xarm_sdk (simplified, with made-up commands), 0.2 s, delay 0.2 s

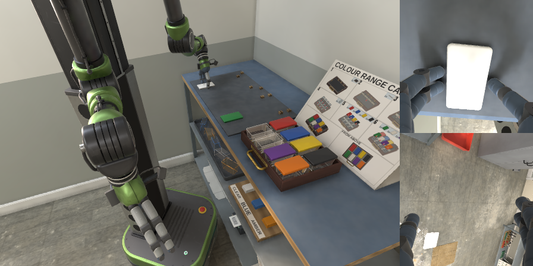R 294 -426 174, 46 -32 -83, 69 -46 56, 126, tips 0 -75 146, 12 74 147, -12 74 147. L 67 594 25, 0 0 -100, 61 -80 0, 59, tips 0 39 145, 12 -38 147, -12 -38 147. Base. Camera 513 -628 643, -31 73 -60, 94 33 -9
right.set_servo_cartesian([293.5, -425.7, 174.3, 146.1, 0.2, 55.8])
right.set_gripper_position(850)
right.move_thumb(0.0, -74.9, 145.6)
right.move_index(11.5, 73.7, 146.7)
right.move_middle(-11.5, 73.7, 146.7)
left.set_servo_cartesian([66.7, 594.0, 24.6, -179.7, 0.0, 37.2])
left.set_gripper_position(399)
left.move_thumb(0.0, 38.6, 145.5)
left.move_index(11.5, -37.7, 146.6)
left.move_middle(-11.5, -37.9, 146.5)
base.move(0.0, 0.0, 0.0)

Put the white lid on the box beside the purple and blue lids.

right.set_servo_cartesian([293.6, -425.9, 174.1, 146.2, 0.2, 55.8])
right.move_index(11.5, 73.6, 146.8)
right.move_middle(-11.5, 73.6, 146.8)
left.set_servo_cartesian([67.0, 593.2, 23.3, -179.9, 0.1, 37.2])
left.set_gripper_position(335)
left.move_thumb(0.0, 33.6, 145.5)
left.move_index(11.5, -32.9, 146.5)
left.move_middle(-11.5, -33.1, 146.5)
